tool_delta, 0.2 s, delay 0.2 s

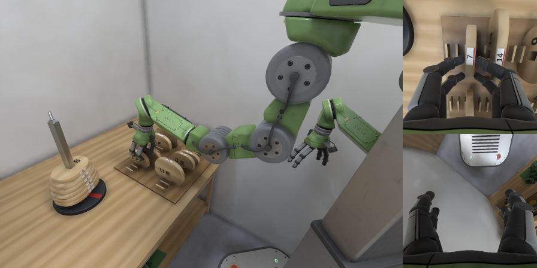R 510 506 641, 0 100 0, -98 0 -19, 126, tips 18 -74 147, 18 74 147, -18 74 147, -18 -74 147. L -223 548 670, -18 98 10, 51 0 86, 19, tips 18 17 146, 18 -17 146, -18 -17 146, -18 17 147. Base. Camera 637, 4 53 85, 100 -8 0

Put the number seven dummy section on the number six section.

R500500500500500500500 L500500500500500500482t500483493i500523489m500523490r500475489 B500500500
